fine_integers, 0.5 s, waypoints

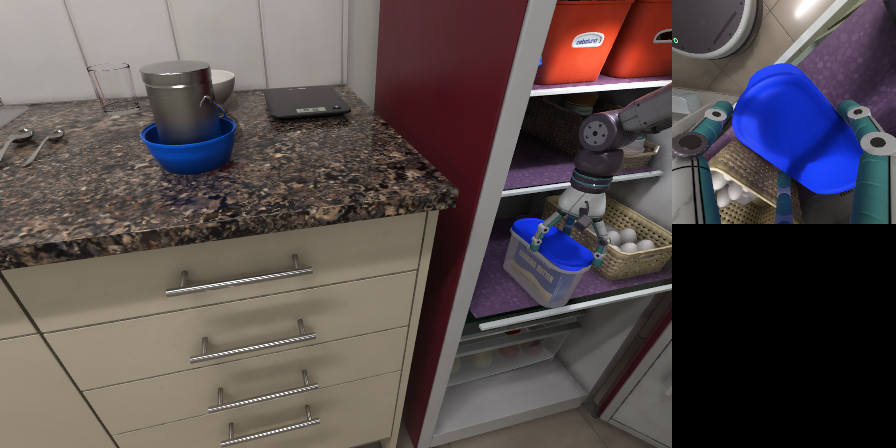R 499 74 720, -5 -1 -100, 95 30 -5, 106, tips 0 -59 125, 53 30 124, -51 29 125. Camera 45 652 1162, 80 -20 -56, -24 -97 0
49923,7420,72002,-18390,-25061,548,10563,0,-5866,12459,5275,3045,12384,-5106,2948,12452

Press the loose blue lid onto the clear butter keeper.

49896,7417,72835,-18400,-25082,586,11188,0,-6257,12355,5450,3089,12379,-5450,3131,12348
